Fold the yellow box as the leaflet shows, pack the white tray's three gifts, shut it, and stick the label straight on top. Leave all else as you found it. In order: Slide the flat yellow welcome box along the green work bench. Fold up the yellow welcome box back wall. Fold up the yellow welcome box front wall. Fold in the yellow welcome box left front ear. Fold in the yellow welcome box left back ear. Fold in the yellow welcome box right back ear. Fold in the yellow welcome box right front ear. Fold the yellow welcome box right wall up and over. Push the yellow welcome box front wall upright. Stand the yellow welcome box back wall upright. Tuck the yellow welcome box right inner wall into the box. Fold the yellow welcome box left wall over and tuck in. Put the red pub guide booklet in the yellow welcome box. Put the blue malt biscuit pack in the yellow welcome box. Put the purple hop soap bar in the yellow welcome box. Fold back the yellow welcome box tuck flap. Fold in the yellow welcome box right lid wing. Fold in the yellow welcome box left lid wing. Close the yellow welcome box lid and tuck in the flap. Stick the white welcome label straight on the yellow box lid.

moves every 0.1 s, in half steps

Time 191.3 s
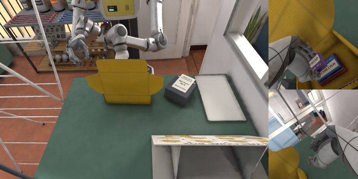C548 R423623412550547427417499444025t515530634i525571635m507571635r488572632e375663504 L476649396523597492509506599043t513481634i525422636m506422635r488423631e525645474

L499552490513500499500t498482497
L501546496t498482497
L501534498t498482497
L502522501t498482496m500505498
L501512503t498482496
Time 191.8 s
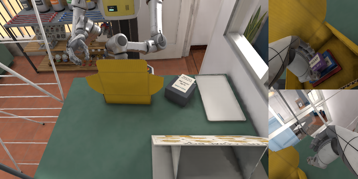C548 R424623412550547427417499444025t515530634i525571635m507571635r488572632e375663504 L476659395524597497509501600043t513481634i525422636m506422635r488423631e524647476

L501506503t497482497
Lt497482497
Lt497482497
Lt497482497
Lt497482497
Lt497482497m500505499
L503498502t497482497
Lt497482497
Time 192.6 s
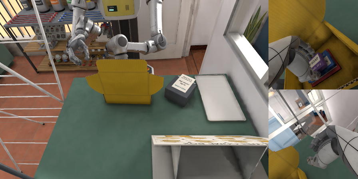C548 R423623412550547427417499444025t515530634i525571635m507571635r488572632e375663504 L476660395524597496509502600043t513481634i525422636m507421635r488423631e524648477

Lt497482496
Lt497482496
Lt497482496
Lt497486498i499509498m500504499
Lt499495500i500503500m500501500
Lt500501500i500499500m500499500r500499500
hold
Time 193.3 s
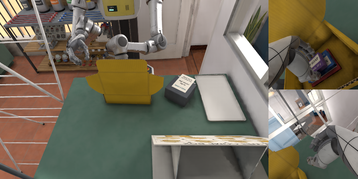C548 R423623412550547427417499444025t515530634i525571635m507571635r488572632e375663504 L476660395524597496509502600046t513483634i525421636m507420636r488423631e524648477

Li500499500m500499500r500498500
Lt500501500i500499500m500499500
Lt500503500i500497500m500497500r500497500
Lt499506500i500492500m500493500r500491500
Lt499504500m500493500r500491500
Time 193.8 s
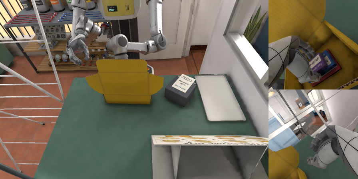C548 R423623412550547427417499444025t515530634i525571635m507571635r488572632e375663504 L476660395524597496509502600056t512487634i525415636m507415636r488416631e524648477

Lt500501500
Lt500499500
hold
Lt500499500
L502496501
L502490501
L502472501
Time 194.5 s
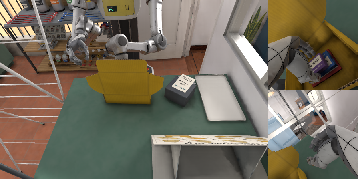C548 R424623412550547427417499444025t515530634i525571635m507571635r488572632e375663504 L476659395524597496509501600058t513486634i525412636m507412636r488412631e524648477

L502454504
L506446513493502503500e511488491
L509446523484502509500
L515438532478504514500
L517426535476506515500
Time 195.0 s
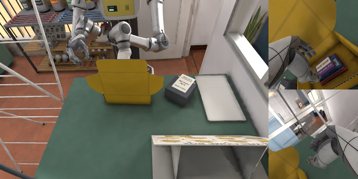C548 R424623412550547427418499443025t515530634i525571635m507571635r488572632e375663504 L478644399516597484511514598058t513486634i525412636m507412636r488412631e528648477

L517412528476504515500
L515406517481502514500
L511402505486502510500
L511402495489502509500e501458467
L510400492492500509500e498452463
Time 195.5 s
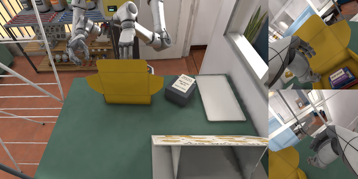C548 R423623412550547427417499444025t515530634i525571635m507571635r488572632e375663504 L481619400505595469511531595058t513486634i525412636m507412636r488412631e531644474

L510400492492500509500e494450465
L508398491491500511500e492450466
L507400486491500511500
L507412471494500508500
L505426453501502506500
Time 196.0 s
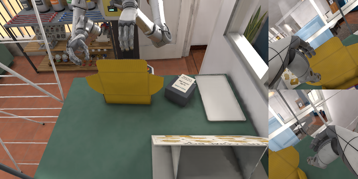C548 R424623412550547427417499444025t515530634i525571635m507571635r488572632e375663504 L482594395498593463508537593058t513486634i525412636m507412636r488412631e529629464

L503454435512500503500
L500482423520500499500
L498500427521500497500
L498504441516500498500
L498502467507500500500
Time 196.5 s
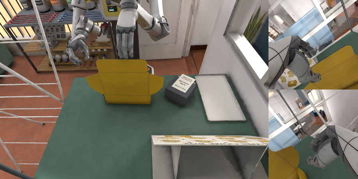C548 R423623412550547427417499444025t515530634i525571635m507571635r488572632e375663504 L482591377498598479509521597058t513486634i525412636m507412636r488412631e524613457

L501500491
hold
hold
hold
hold
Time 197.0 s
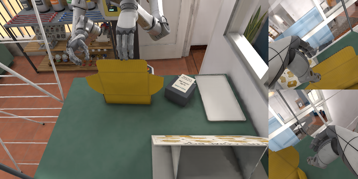C548 R424623412550547427417499444025t515530634i525571635m507571635r488572632e375663504 L482591377498598479509521597058t513486634i525412636m507412636r488412631e524612457

L499500502
hold
hold
hold
L502504501503500499500t501496500i500504500m499504500r500503500
L501508498t501495500i500505500m499505500r500505500
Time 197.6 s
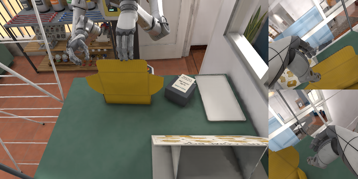C548 R424623412550547427417499444025t515530634i525571635m507571635r488572632e375663504 L482592377498598480509520598054t513484634i525414636m506414636r488414631e523612457

L501512498503500499500t501495500i500505500m500505500
L499514497504500501500t501496500i500506500m500506500r500505500
L501516496506500499500t501496500i500506500m500506500r500505500
L501516496506500499500i500507499m500506499r500504500
L501516496506500499500t501497500i500507499m500506499r500504500
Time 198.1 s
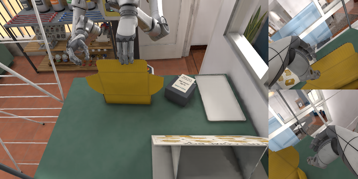C548 R424623412550547427417499444025t515530634i525571635m507571635r488572632e375663504 L482597375498599485509515598038t514478634i525424635m506423635r488421631e523613457

L501516496506500499500t501496500i500506500m500505500r500504500
L501516498504500501500m500504500r500504500
L502514501504500501500t501496500i500504500m500504500r500504500
L502512501t501496500i500505500m500505500r500504500
L501510503t501496500i500505500m500504500r500504500
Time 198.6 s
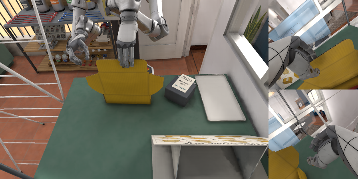C548 R424623412550547427417499444025t515530634i525571635m507571635r488572632e375663504 L482601374499599489509512599025t515472634i525432636m506431635r488428631e522613457

L501508503t501496500i500505500m500504500r500504500
L501506503t501496500i500505500m500505500r500504500
Lt501496500i500505500r500504500
L501502503t501496500i500505500m500505500r500504500
Lt501496500i500506500m500505500r500504500
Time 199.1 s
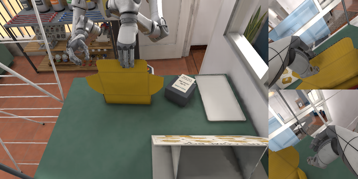C548 R424623412550547427417499444025t515530634i525571635m507571635r488572632e375663504 L482603375499599488509512599011t516466634i525440636m506438635r488434631e522615458

Lt501496500i500506500m500505500r500504500
Lt501496500m500505500r500504500
L502498504497500501500t501496500m500505500r500504500
L503498509487500501500t501496500r500504500
L503500517472500503500t501496501r500504500
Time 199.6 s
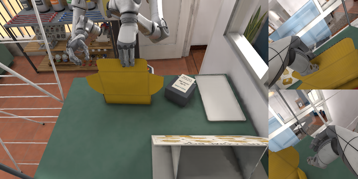C548 R423623412550547427417499444025t515530634i525571635m507571635r488572632e375663504 L482603375498598482509518598001t517461634i525444636m506444636r488441631e523617459

L505502525456500504500t501492497i498507497m500502498r500506500
L506506531448500506500t502482493i497513495m500506497r500507500
L505512532448500506500t503474488i496517492m499509495r500505498e544592553
L503514531448500506500t503474489m499508496r500505498e541588558
L503520528445500507500t503474489i496517493m499508496e534590568
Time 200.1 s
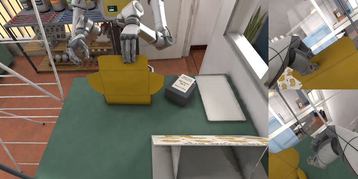C548 R424623412550547427418499443025t515530634i525571635m507571635r488572632e375663504 L483604381495580440507560579000t517459634i523446635m506445635r488444632e533639470

L504526527443500506500t502474489m500508496e527594578
L502530526445500507500t502474489e518592584
L503534521445500507500t502473489e505586587
L501536517451500506500t502473488i493515493
L501536513455500503500t502473488
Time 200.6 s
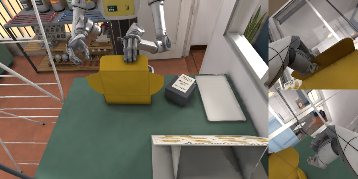C548 R424623412550547427417499444025t515530634i525571635m507571635r488572632e375663504 L483608386492543410503590543000t517460634i524447635m506446635r488445631e536661491

L503536509462500503500t502473488r501504498e479552568
L500536507470502502500t502473488e492534548
L501528503482502502500t502473488e497518527
Lt502473488
L499508497t502473488m500506497r500502499
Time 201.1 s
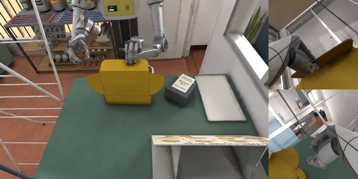C548 R424623412550547427417499444025t515530634i525571635m507571635r488572632e375663504 L483612387492525404502597525000t517460634i521447635m506446634r489446631e533668502

Lt502473488
Lt502473488
Rt500499500i500501500m500501500r500501500 Lt501476491i500514494m499505498
Rt499495500i500505500m500505500r500505500 L502508504506500499500t500490497i500505498m499502499r500501500
Rt499492500i500508500m500508500r500508500 L503514509513498499500t500500499i501500500m500499500r500499500e516496498
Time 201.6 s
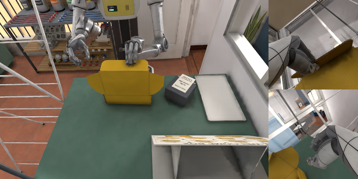C548 R423623412550547427417499444031t515527634i525574635m507574635r488575632e375663504 L483613388492527404502596527000t517461634i521446636m506445635r489446631e533669502

Rt498490500i500510501m500510500r500510500 L503522509513498499500t500500499i501499500e519496501
Rt499491500i500509501m500509500r500509500 L503530507513500499500t500501500r500499500
Ri500505500 L502534501513500499500i499502499m500500499
Rm500502500 L501534498516500498500t500501500i499502499m500501498r500499499
L501534496517498499500t500502499i499499499m500498498r500495499
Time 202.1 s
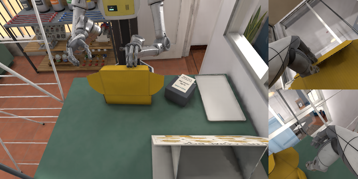C548 R424623412550547427417499444051t513517634i525584635m507585636r488585632e375663504 L484619390492536407503593536014t516467635i521438637m507436637r489441632e536668503

L500534493522500500500t499504499i501489499m500496498r500489499
L499530490526500498500t499506498i502487497m499494497r500489499
L500524493527500496500t499509499i503487496m499494497r500488500
L502506501528500497500t498510500i503491499m499492498r500489501
L502486511530500498500t498509501i502493501m499491499r500488501
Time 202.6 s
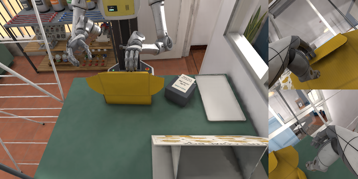C548 R424623412550547427417499444051t513517634i525584635m507585636r488585632e375663504 L484625389493556418504583556045t514480634i524420634m507419634r489423631e539665499

L501470517530500498500t499508500i501495501m499490499r500490500
L501460517528500497500t499504500i500497501
L501454513529500496500t500501500i500499500m500500501r500497500e499450440
L500452507529500496500t500498500m501503502e494444436
L505454511521500497500m501504502
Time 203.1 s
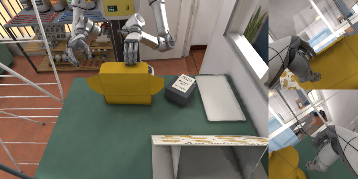C548 R424623412550547427417499444051t513517634i525584635m507585636r488585632e375663504 L484615392494575435506566575054t513484634i525415635m506414635r489415631e540654485

L514458522513500499500
L540466534503504499500
L565474543496510502500
L580490534498510511500
L583502519502506523500
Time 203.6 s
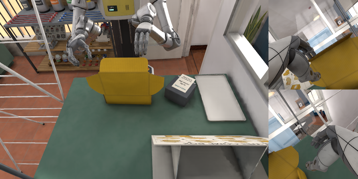C548 R424623412550547427418499443051t513517634i525584635m507585636r488585632e375663504 L496610400489576436508565576052t513484634i525415635m507415635r489415631e549653487

R501500488500496500500 L577512500510500535500
R501502474500492500500 L571514487519494544500e521514526
R499502458500488500500 L565514481523492549500e516506516
R501504448500484500500 L564514480523492549500e518502512
R500504442500482500500 L560514478523490549500e511504509
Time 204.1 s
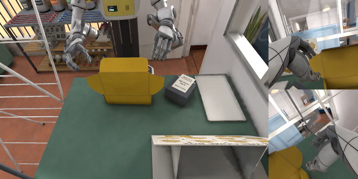C548 R425624402557547433424499435051t513517634i525584635m507585636r488585632e372661502 L515614397457574448479548585052t513484634i525415635m507415635r489415631e557657495

R500502442500480500500 L557516476524490547500e497504505
R500504442500480500500 L552520465524492547500
R500502442498482499500 L548526453521492548500
R500504442498482499500 L540534433519494547500
R500504442500482500500e483468472 L530540415519496544500
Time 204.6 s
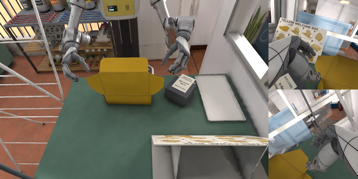C548 R426625387568547444437500423051t513517634i525584635m507585636r488585632e368654496 L526621384430558459460515591052t513484634i525415635m507415635r489415631e554657494

R499502447500484500500e484466473 L517538413516496537500
R499500454498486499500e492472476 L509532425513496530500
R498500474 L504518455507496519500
R499498494500498500500 L501506484
R501496503
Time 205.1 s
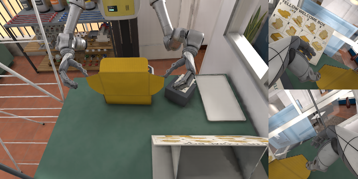C548 R427626379573547450443500418051t513517634i525584635m507585636r488585632e365648491 L528626371420546462457500590052t513484634i525415635m507415635r489415631e550653487

hold
hold
R499500502
R499500502
R499500502 L497496501
R501500503
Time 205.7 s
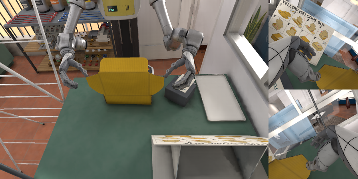C548 R426626378573547450443500418051t513517634i525584635m507585636r488585632e366648491 L528626371420547462457500590052t513484634i525415635m507415635r489415631e549653487

hold
hold
hold
R506500502t501504500i500497500m500497500r500497500 L492500504t500498500i500503500m500503500r500503500
R514502500t501506500i500495500m500495500r500495500 L485502504t501495500i500505500m500505500r500505500
R522504500i500495500m500495500r500495500 L478504504i500505500m500505500r500505500
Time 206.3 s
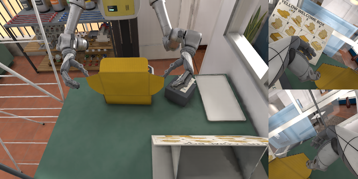C548 R429627378573547450443500418043t514521634i525580635m507581636r488582632e367649491 L526627371420547462457500590045t514480634i525419635m507419635r489418631e548653487

R526506501t501504500i500495500m500495500r500494500 L474506507t501496500i500505500m500505500r500505500
R528508502497500501500t501504500i500495500m500495500r500494500 L471506507t501497500i500505500m500505500r500505500
R528506502t501504500i500495500m500495500r500494500 L471506507t501497500i500504500m500505500r500505500
R524504499t501504500i500495500m500494500r500494500 L475506505t501496500i500504500m500505500r500505500
R520504499t501504500i500495500m500494500r500494500 L479504506i500504500m500505500r500505500
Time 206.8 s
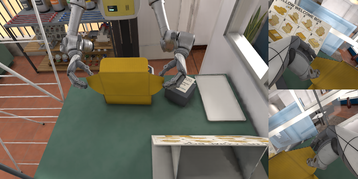C548 R435629378572547449443499418031t515526634i525573635m507573636r488573632e373651490 L520629372420547462457500590034t514476634i525425635m507426635r489426631e544656488

R512502501t501504500i500495500m500494500r500494500 L488500504t501496500i500504500m500505500r500505500
Rt501504500i500495500m500494500r500494500 Lt501496500i500504500m500505500r500505500
Rt501504500i500495500m500494500r500494500 Li500505500m500505500r500505500
Rt501504500i500495500m500494500r500494500 L499498502t501496500i500505500m500506500r500505500
Rt501504500i500495500m500494500r500494500 Lt501496500i500505500m500506500r500505500
